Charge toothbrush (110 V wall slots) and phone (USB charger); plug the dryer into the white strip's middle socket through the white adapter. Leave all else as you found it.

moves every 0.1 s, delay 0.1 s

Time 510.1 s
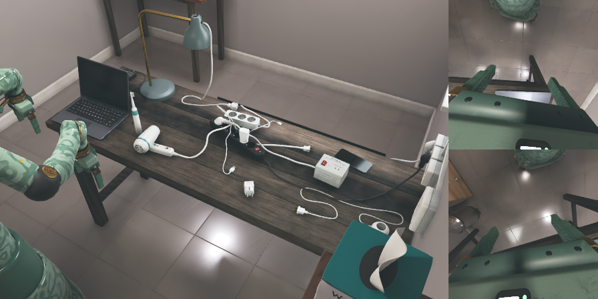C544 R375769493500600499423501564110e377694424 L304759556501600500423500564110e247714510

hold
R500495502498495501500 L499493502501502499500
R500489505495488502500 L499483506503505497500
R500481510492478503500 L498470511506510494500
R500473514488469504488 L497457516508515491500
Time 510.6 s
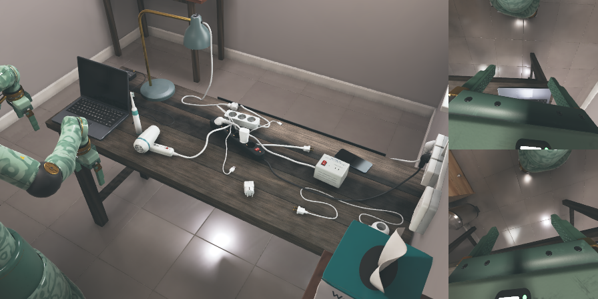C544 R375765495498600493413502550110e378692429 L304752558505600504429501570110e247715510

R501468517485464504500 L497446519510518489500
R502467521484463503465 L497440522510520487500e499499511
R504467526484463501500 L497438522510520486500e505497515
R506465530484462499487 L498436522509520485500e514493515
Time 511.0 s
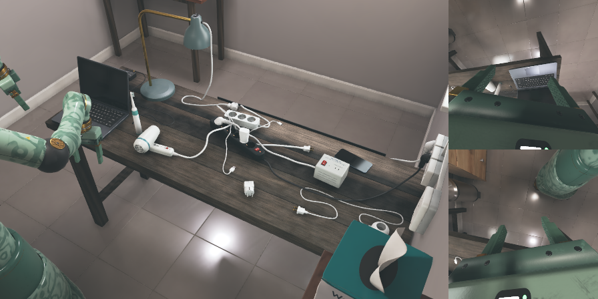C544 R376752503503596471400503499073e379686448 L302728567526596513451501587110e246714514

R507465534484462497500 L499435521508521484500e511491527
R507466537485463494500 L499435520507521484500e482488555
R508466541486463492500 L498436519506521484500e457482575
R508464546487462490500 L496435518503521483500e451472575
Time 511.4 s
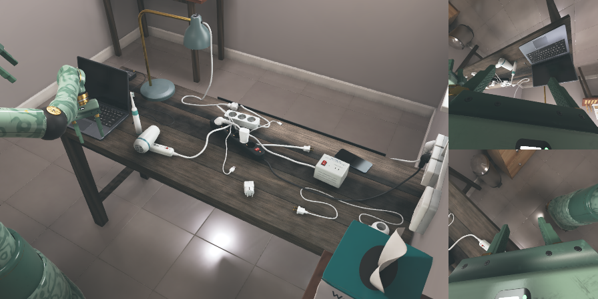C544 R380737519528587459415502447060e371677470 L302701575551585511479500598110e241709534

R508465549488462488500 L496436516501520483500e459466563
R509465552490463486500 L497438515501519483500e468464550
R510465555493462485500 L498445512500517485500e480468537
R509464559495461485500 L498454510500514487500
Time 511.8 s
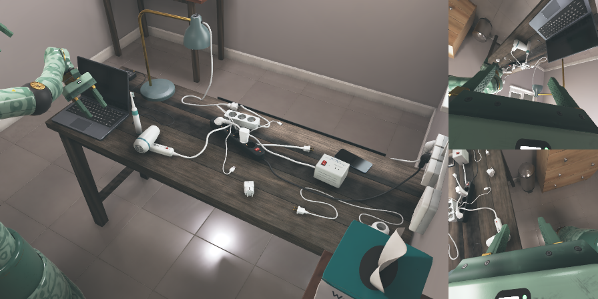C544 R384722540562573470456501410060e358670486 L301677581570572496506500600110e228695556

R508465562497462484500 L498468507500510491500
R507465565499462484500 L499478505500507494500
R506466565501463484500 L500488502499504496500
R505467563503465485500 L500494500
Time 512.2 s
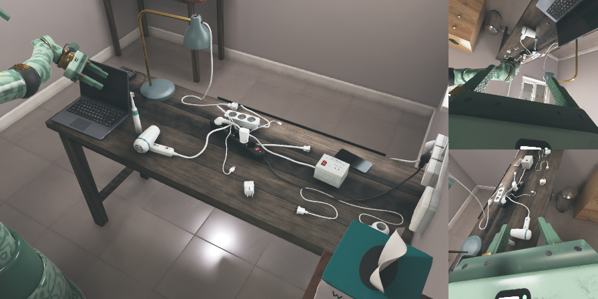C544 R388708567583556506507500400060e351661493 L300667584575565487517500599110e227690561

R503472555504469488500
R502477546504474490500
R501484534503481493500
R500490523502487496500 L500500500
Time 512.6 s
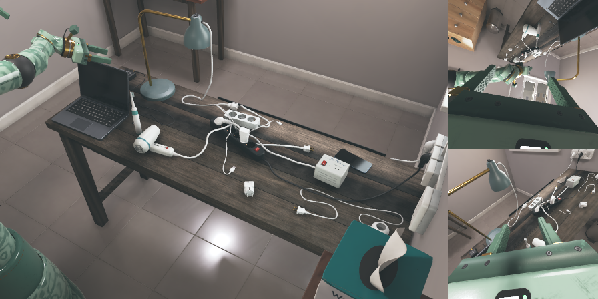C544 R389698586582543538542499409060e349656495 L300666584576564487517500598110e227690561

R500495513502492498500
R499498505
hold
hold
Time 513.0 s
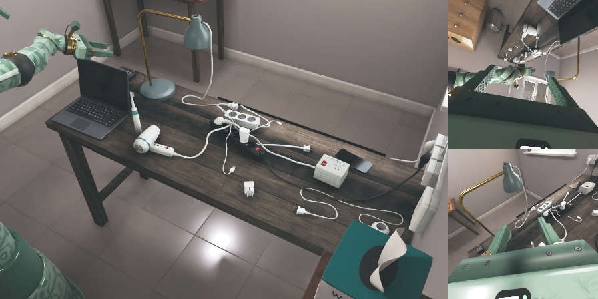C544 R389696589580541544548500412060e350656495 L300666584576564487517500599110e227690561

hold
R500501499 L500501499
R500504499e500503500 L500503499e492500502
R501507499e500509500 L500507499e484500505
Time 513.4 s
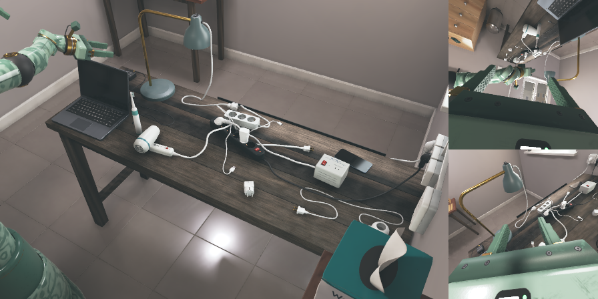C544 R389697589580541544548500412060e350656495 L300667584576564487517500599110e226690561

R500510500e501515500 L499510500e480502507
R500514500e502519499 L499513500e481505506
R500517500e502521499 L500516500e483508506
R500520499e502524499 L500520499e484511505
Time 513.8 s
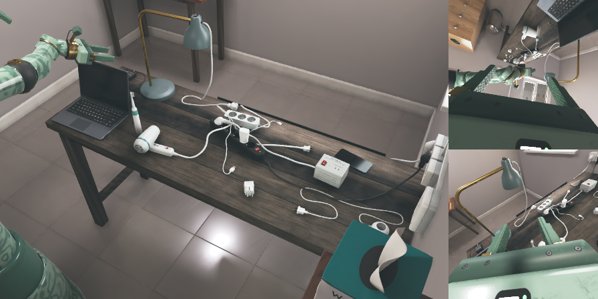C544 R389703589580541544548500412060e350663495 L300673584576564487517500599110e219692564

R500524499e501527500 L500524499e484514503
R500526500e499528500 L500526499e485515502
R499524500e500527500 L500525500e488515502
R499521500e502524500 L500521500500500500500e491514503
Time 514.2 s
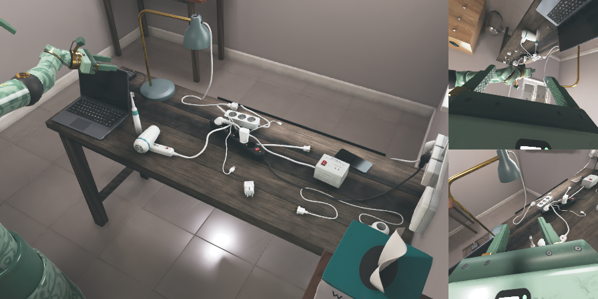C544 R389714589580541544548500412060e351675495 L300684584576564487517500599110e212698565

R500519500e504523500 L500519499e492514504
R500521500e504525500 L500521499e492516503
R501522499e504526500 L499522500e492516503
R500522499e504525500 L500522500e493515502
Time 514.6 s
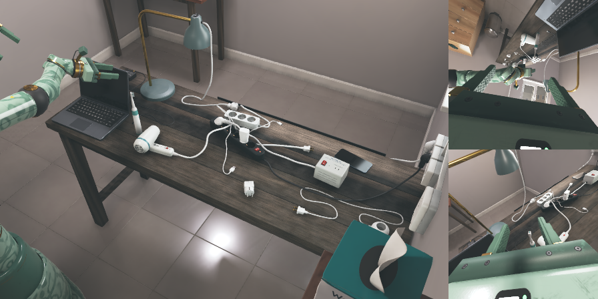C544 R389723589580541544548500412060e352685494 L300693584575564487517500599110e209704567

R500521500e504524500 L500520499e494515503
R500521500e504525500 L500521499e494516503
R501520499e505525500 L500520500e494516503
R500520499e505525500 L500520500e495515503
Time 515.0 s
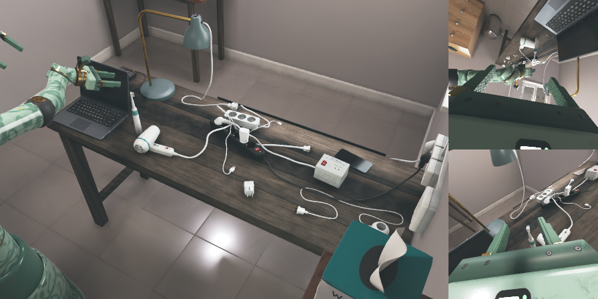C544 R390732589580541544548500412060e354696494 L300702584575564487517500599110e207711568

R500520500e505524500 L500519499e495515503
R499522500e504526501 L500522499e495517503
R500521500e505526500 L500522500e495517503
R500523499e505527500 L500523500e495517503
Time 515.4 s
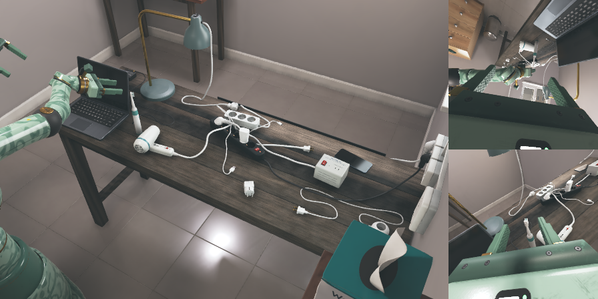C544 R389740589580541544548500412060e355703494 L300710584576564487517500599110e205716569

R501522499e505526500 L500521499e495516503
R500521499e505526501 L499520499e495516503
R500519500e506525501 L499519499e496516503
R500521500e505526501 L500522500e496516503
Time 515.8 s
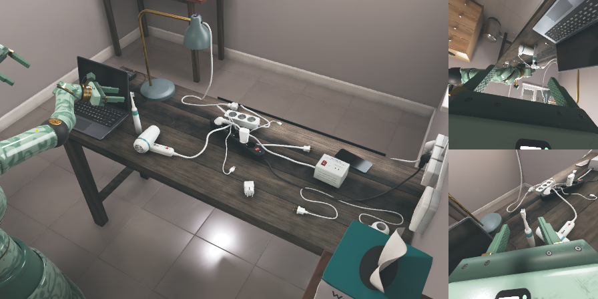C544 R389750589580541544548500412060e358717495 L300720584576564487517500599110e202725570

R500521500500500500500e505526501 L500522500e496516503
R500521499e506527501 L500520499e496516504
R501521499e506528501 L500520499e496516504
R500522500e505528501 L500522499e496516503
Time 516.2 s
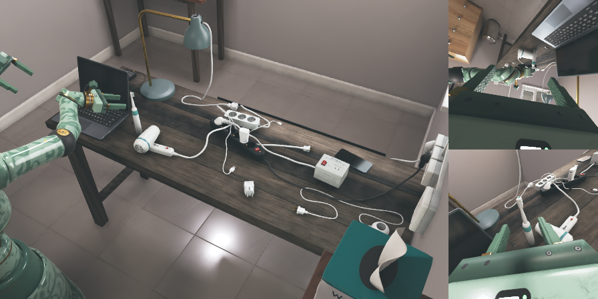C544 R390760589580541544548500412060e361728495 L300729584576564487517500599110e200732572

R500522500e505528501 L500522500e496516503
R500521500e505528501 L500522500e496515503
R500521499e505528501 L500521499e496515503
R500521499e505528501 L500520499e496515503
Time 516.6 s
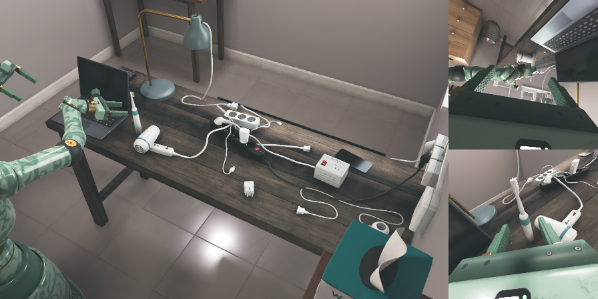C544 R390768589580541544548500412060e362737495 L300737584576564487517500599110e199737572

R501519499e505528501 L500519499e496514504
R500520500e505528501 L500520499e496514504
R500520500e505529502 L500521499e496514504
R500522499e505531501 L499522499e495514503
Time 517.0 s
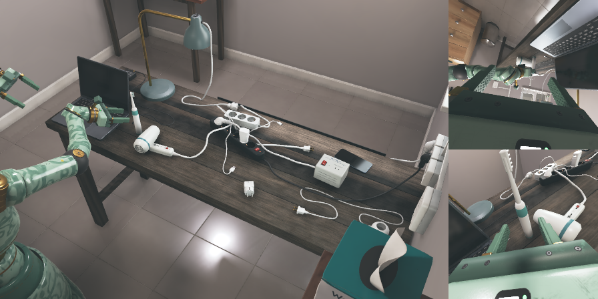C544 R390778589580541544548500412060e365752496 L301747584576564487517500599110e196744574

R500521499e504531501 L499521500e495513503
R500520499e504530501 L500521499e495511503
R500518499e503530502 L500520499e495510503
R500517500e503530502 L500517499e496509504
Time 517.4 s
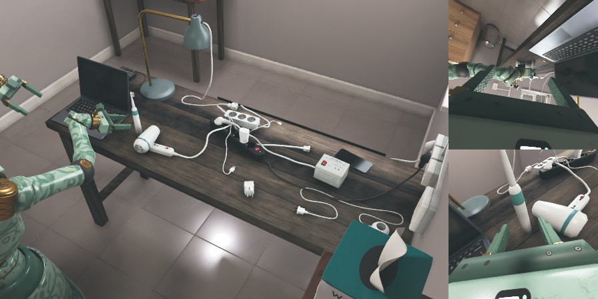C544 R389786589580541544548500413060e367765496 L300756584576564487516500599110e194749575

R500513500e503529502 L499513499e496507504
R500509499e502522501 L499509499e496503503
R500505499e500514500 L499506499500501500500e497499501
R500501499501500499500e498507500 Le498496500
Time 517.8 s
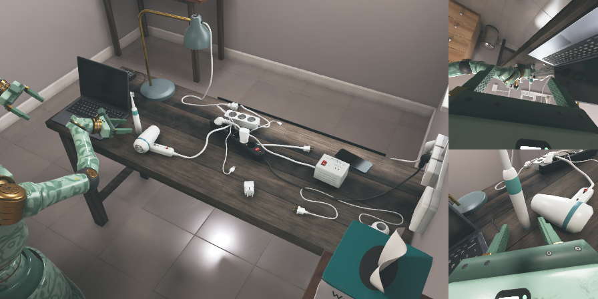C544 R390790589580541544549500413060e368774496 L300760584576564487516500599110e193751576

hold
L500500499
hold
hold
R506500503
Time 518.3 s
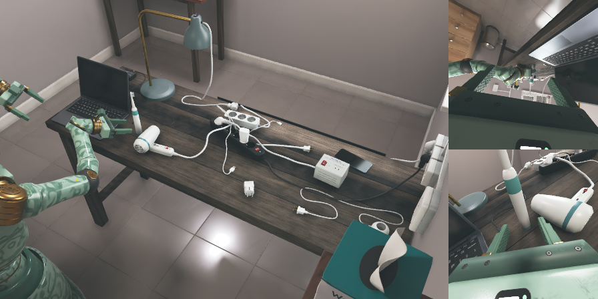C544 R390791589580540544549500413060e368775496 L300760584576564487517500599110e192750576

R512500507500501500496
R516499509
R516499510500500501493
R516500509
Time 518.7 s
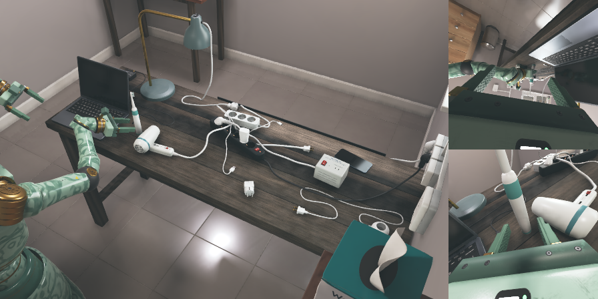C544 R395791592580541543548500412049e368772498 L300761584576564487517500599110e192750576

R514500508500500500497
R511499506
R508499505
hold
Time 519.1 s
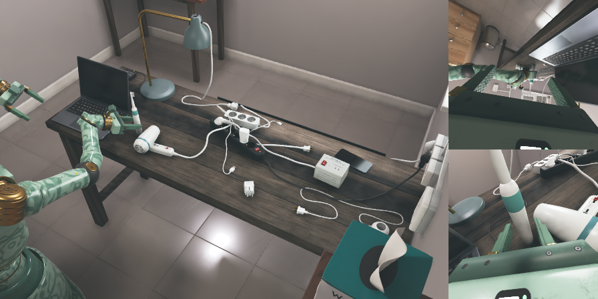C544 R400791595581541543547500412046e369769500 L300761584576564487517500599110e192750576

hold
hold
R500500499500500500497
hold
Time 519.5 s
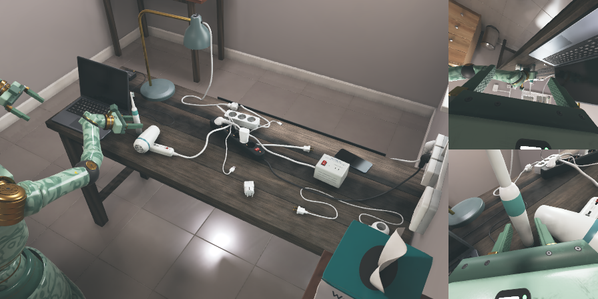C544 R401791596580541543548500412046e369768500 L300761584576564487517500599110e192750576

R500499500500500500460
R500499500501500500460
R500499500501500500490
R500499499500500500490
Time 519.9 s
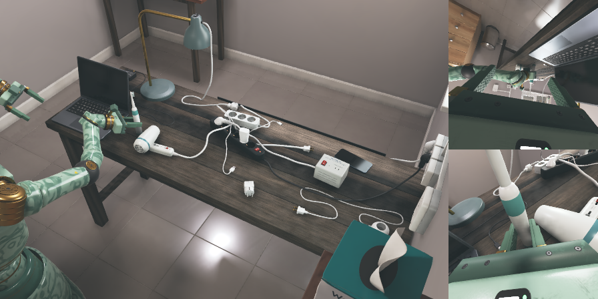C544 R401791596580541544548500412025e369768500 L300761584576564487517500599110e192750576

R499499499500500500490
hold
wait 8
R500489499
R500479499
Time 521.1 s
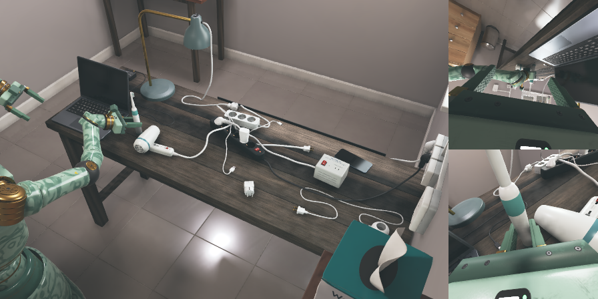C544 R401791596580541543548500412025e369768500 L300761584576564487517500599110e192750576

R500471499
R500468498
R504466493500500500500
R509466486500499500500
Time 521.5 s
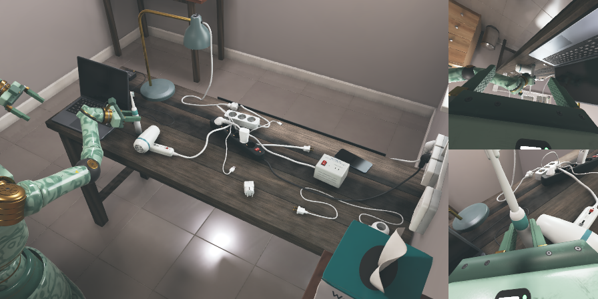C544 R401778595580541544548500412025e372765500 L300761584576564487517500599110e192750576

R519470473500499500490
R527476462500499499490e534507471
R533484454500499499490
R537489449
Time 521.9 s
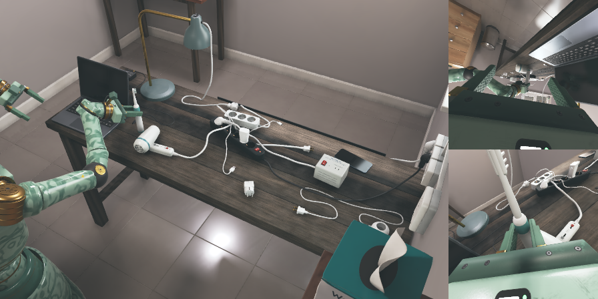C544 R409767583579541546550501413025e384767489 L300761584576564487517500599110e192750576

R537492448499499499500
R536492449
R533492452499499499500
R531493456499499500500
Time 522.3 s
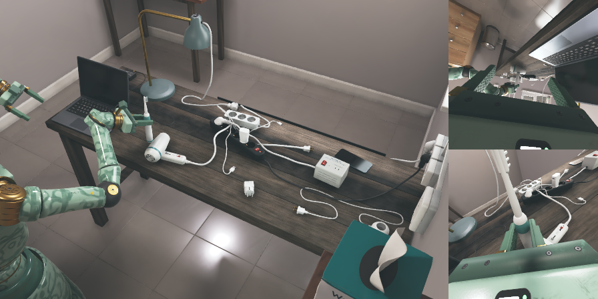C544 R421764565578541547551501414025e394770474 L300761584576564487517500599110e192750576

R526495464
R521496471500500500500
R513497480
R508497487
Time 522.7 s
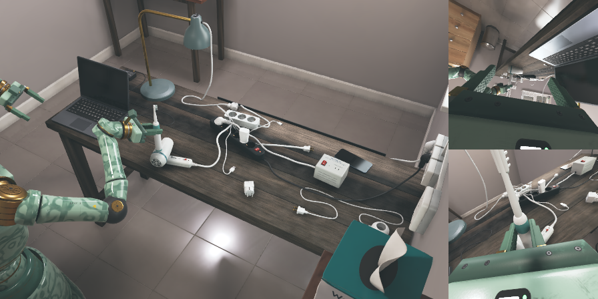C544 R433761548578541548552500415025e402769456 L300761584576564487517500599110e192750576

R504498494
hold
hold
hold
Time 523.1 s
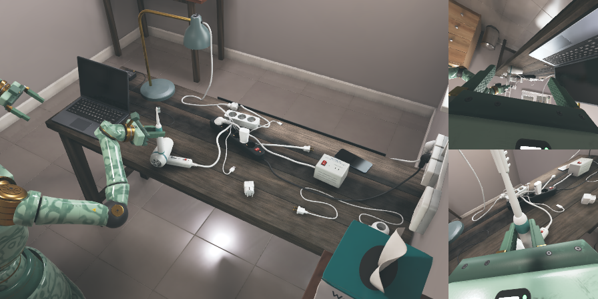C544 R434761546578541548552500415025e402769455 L300761584575564487517500599110e192750576

hold
B501498500
B503496499
B505494499
B507493499
B508491499
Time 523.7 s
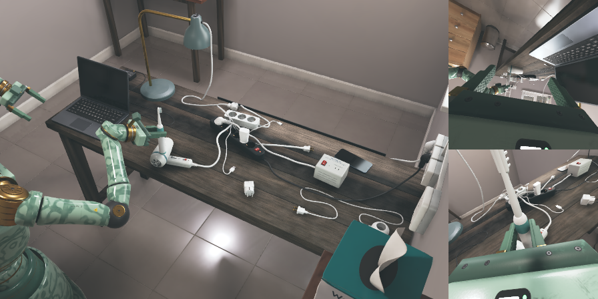C544 R436761545578541548552500415025e404769455 L302761584575564487517500598110e194750576

B510489498
B511486498
B513485498
B515483497
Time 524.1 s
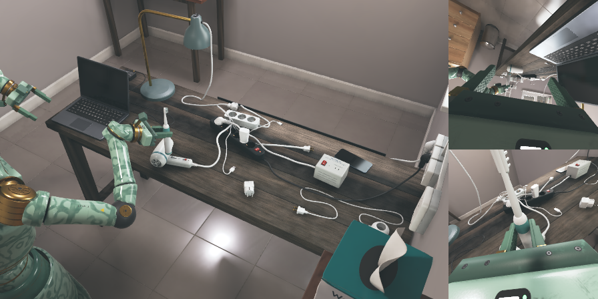C544 R444761545578541547552500414025e412769454 L310761584575564486518500598110e203750577

B516482497
B517480497
B518478497
B520477496
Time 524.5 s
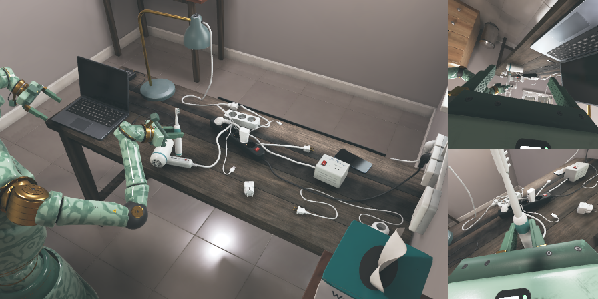C544 R454761544578541547551500414025e420769453 L320761584575564486519500598110e212750578

B521476496
B522474496
B523473496
B524472496
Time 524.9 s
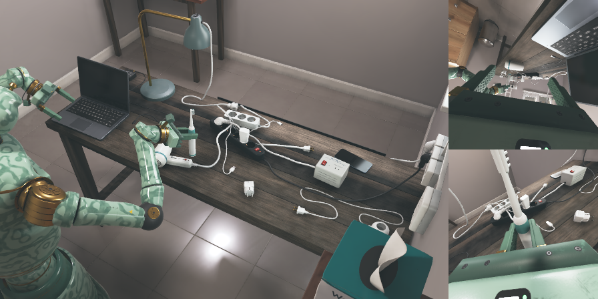C544 R470761541579541546550500413025e437769451 L337761583575564485520500598110e231750579

B524471496
B525470495
B526469495
B527468495
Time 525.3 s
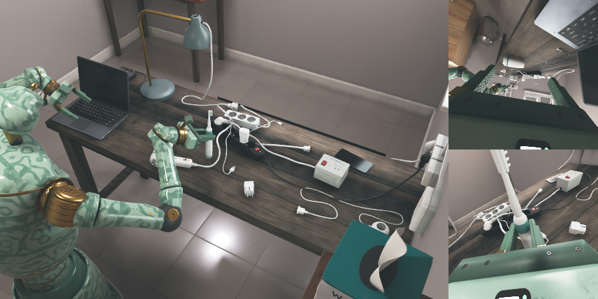C544 R487761539580541545549500413025e453769449 L354761582575564484521500598110e249750579

B528468495
B528468495
B528467495
B528466495
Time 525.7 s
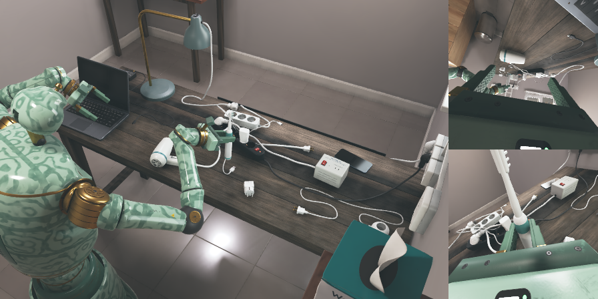C544 R506761536580541543548500412025e471769446 L374761581575564483523500597110e268750580

B528466495
B529467495
B529467495
B528467495
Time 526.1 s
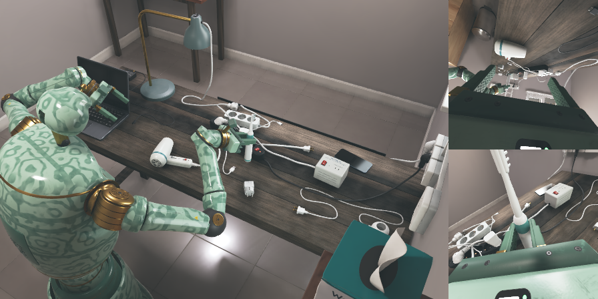C544 R526761532581541542546500411025e489769444 L395761580574564481524500597110e289750580

B527468495
B527468495
B526469495
B526469495
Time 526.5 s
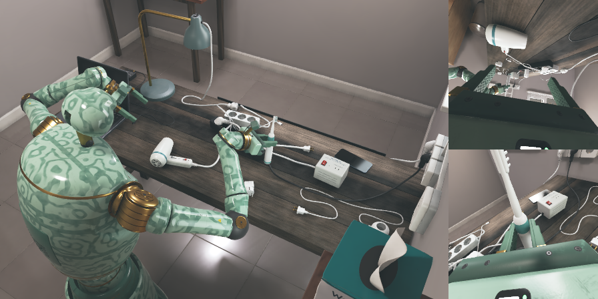C544 R545761529581541541545500411025e507769440 L414761578574564480525500597110e308750579

B526470495
B525471496
B524472496
B523473496
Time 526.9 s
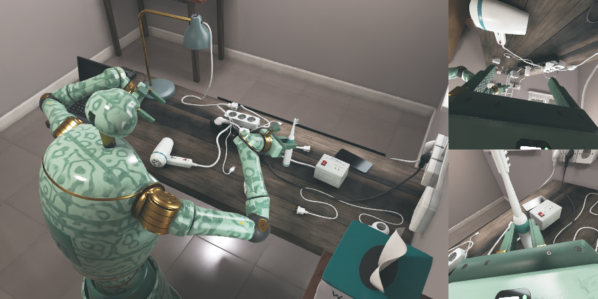C544 R562761525582541540544500410025e523769438 L432761576574564479527500596110e326750579

B521475496
B520476496
B520477496
B518479497
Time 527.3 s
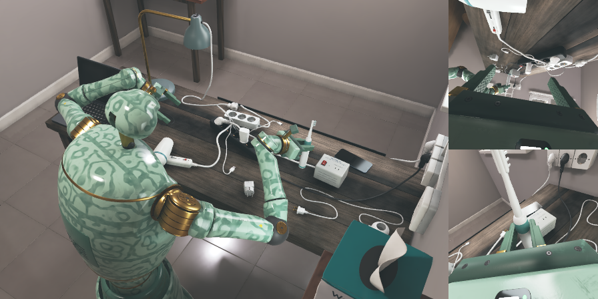C544 R577761522582541539543500410025e536769435 L447761575574564479528500596110e341750579

B516480497
B515481497
B514484497
B513486498
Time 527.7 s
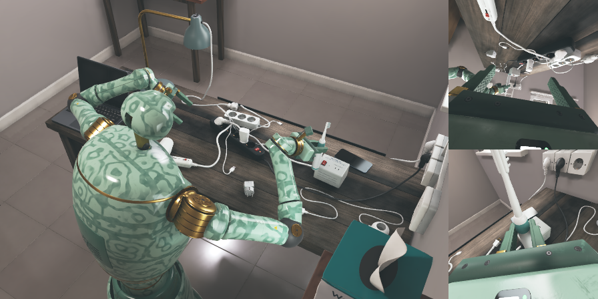C544 R588761519583541538542500409025e546769433 L459761573573564478529500596110e352750578

B511487498
B509489499
B508491499
B506493499
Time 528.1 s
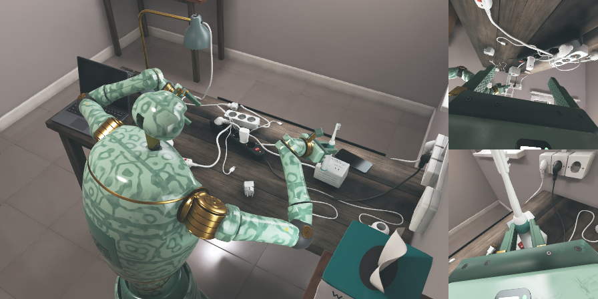C544 R595761518583541538541500409025e552769431 L466761572573564478529500596110e359750578

B505495499
B503497499
hold
hold
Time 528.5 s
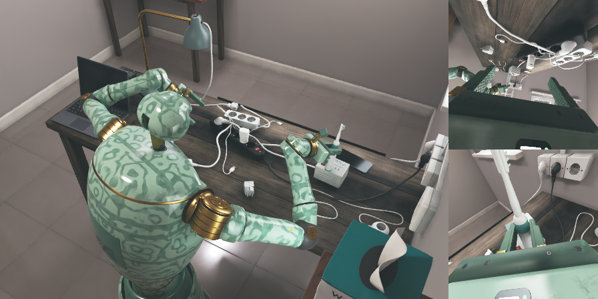C544 R598761517583541538541500409025e554769431 L469761572573564477529500596110e361750578

R500499498
R503502492
R508506483500499500500
R514511471
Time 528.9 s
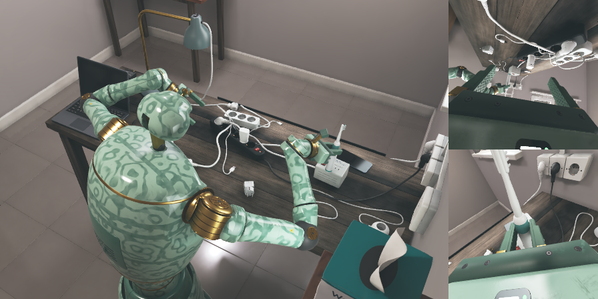C544 R598761515583541538541501409025e554769427 L469761572573564477529500596110e361750578

R519519460499499500500
R524527453498498501500
R528534449496498502500
R531531449497498501500
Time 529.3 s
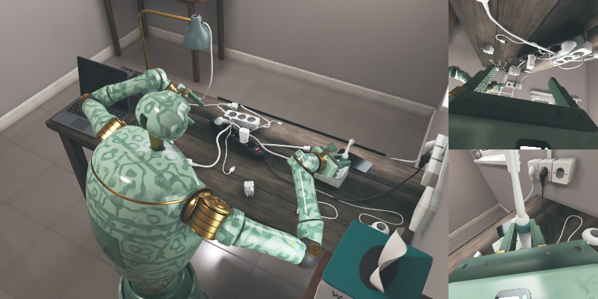C544 R605768498582540540544501410026e553765404 L468761572573564477530500596110e361750578

R525518449
R520515452500498500500
R520516457
R518514464500499500500
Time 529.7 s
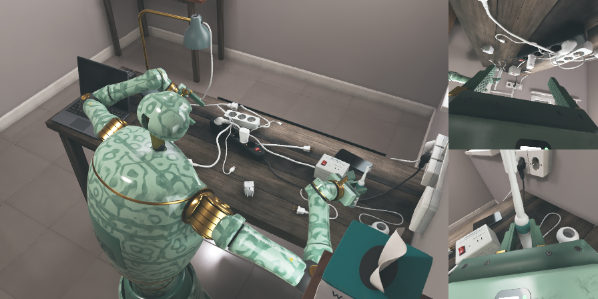C544 R616776477581540542546500411026e548754384 L469760572573564477529500596110e361750578

R513511472500499500500
R509508480
R507509485497500500500
R505509490
